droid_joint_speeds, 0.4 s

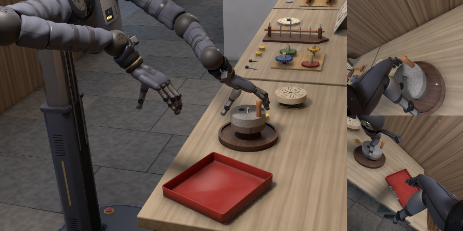R joints 25 100 -47 144 41 -51 69, 371 -328 220, 0 0 -100, 100 0 0, 96, tips 15 -12 123, 21 106 124, 4 106 125, -13 107 122, -28 104 102. L joints 58 -7 -77 62 17 -89 91, 589 -83 98, 0 0 -100, -91 -41 0, 96, tips 15 27 114, 21 -120 115, 4 -121 116, -13 -121 113, -28 -117 92. Torso joints 831. Camera 788 -1635 859, -25 86 -44, 97 24 -6

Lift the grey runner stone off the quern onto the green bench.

[0.00, 0.00, -0.01, 0.00, -0.01, 0.01, 0.01, 0.00, 0.000, 0.000, 0.000, 0.000, 0.000, 0.000, 0.000, 0.000, 0.000, 0.000, 0.000, 0.000, 0.000, 0.000, 0.000, 0.02, 0.00, -0.10, -0.05, 0.07, 0.07, 0.06, 0.00, 0.003, -0.054, 0.020, 0.000, 0.035, 0.014, 0.000, 0.022, 0.009, 0.000, 0.015, 0.010, 0.000, 0.009, 0.009, 0.002]
